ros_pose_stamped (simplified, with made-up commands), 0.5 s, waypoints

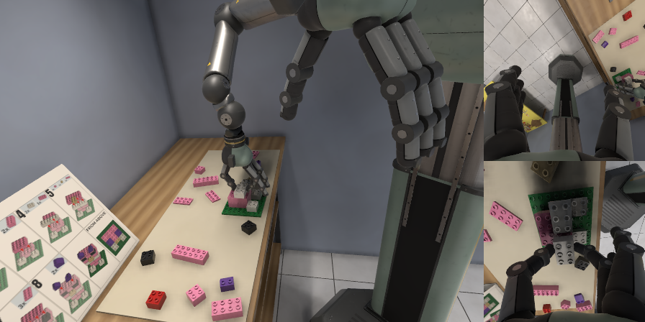R 280 -399 91, -1 -1 -100, -60 80 0, 26, tips 0 -23 145, 23 78 145, 0 21 147, -23 81 144. L 440 51 453, 0 0 -100, 0 -100 0, 126, tips 0 76 145, 23 -74 147, 0 -74 147, -23 -74 147. Base. Camera 673 204 555, -50 -73 -46, -79 60 -11
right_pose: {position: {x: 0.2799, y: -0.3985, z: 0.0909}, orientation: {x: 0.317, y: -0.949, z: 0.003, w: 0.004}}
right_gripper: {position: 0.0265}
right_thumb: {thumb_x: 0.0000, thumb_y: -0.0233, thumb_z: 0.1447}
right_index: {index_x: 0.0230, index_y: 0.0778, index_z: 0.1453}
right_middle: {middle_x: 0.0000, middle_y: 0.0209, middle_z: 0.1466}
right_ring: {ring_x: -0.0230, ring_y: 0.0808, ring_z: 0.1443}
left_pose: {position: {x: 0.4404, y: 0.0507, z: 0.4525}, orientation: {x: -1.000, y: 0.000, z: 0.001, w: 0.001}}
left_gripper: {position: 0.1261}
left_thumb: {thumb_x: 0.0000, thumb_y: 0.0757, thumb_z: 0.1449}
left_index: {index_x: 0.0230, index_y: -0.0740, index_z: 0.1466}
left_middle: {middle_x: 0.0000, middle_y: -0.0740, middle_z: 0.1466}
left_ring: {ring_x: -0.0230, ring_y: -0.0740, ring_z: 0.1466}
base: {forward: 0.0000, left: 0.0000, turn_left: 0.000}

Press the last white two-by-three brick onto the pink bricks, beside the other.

right_pose: {position: {x: 0.2799, y: -0.3985, z: 0.0829}, orientation: {x: 0.317, y: -0.948, z: 0.003, w: 0.004}}
right_gripper: {position: 0.0122}
right_thumb: {thumb_x: 0.0000, thumb_y: -0.0113, thumb_z: 0.1408}
right_index: {index_x: 0.0230, index_y: 0.0798, index_z: 0.1443}
right_middle: {middle_x: 0.0000, middle_y: 0.0019, middle_z: 0.1396}
right_ring: {ring_x: -0.0230, ring_y: 0.0813, ring_z: 0.1439}
left_pose: {position: {x: 0.4400, y: 0.0510, z: 0.4527}, orientation: {x: -1.000, y: 0.000, z: 0.001, w: 0.000}}
base: {forward: -0.0004, left: -0.0003, turn_left: 0.000}
